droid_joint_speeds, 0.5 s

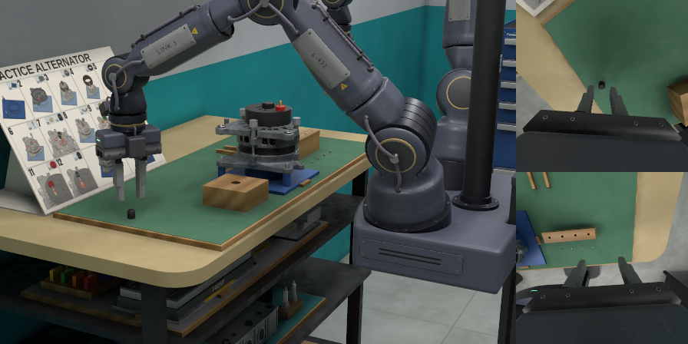R joints -14 7 -18 106 -19 67 3, 393 -288 164, 1 0 -100, 1 -100 0, 60. L joints 9 35 -8 80 -17 61 -40, 525 360 61, 0 1 -100, -54 -84 0, 29. Torso joints 499. Base. Camera -387 1596 547, 44 -85 -28, -89 -46 1

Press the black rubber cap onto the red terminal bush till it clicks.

[0.00, 0.00, 0.00, 0.00, 0.00, 0.00, 0.00, 0.45, 0.04, 0.08, -0.01, 0.06, -0.01, -0.14, 0.00, 0.74, 0.000, 0.000, 0.000, 0.000]
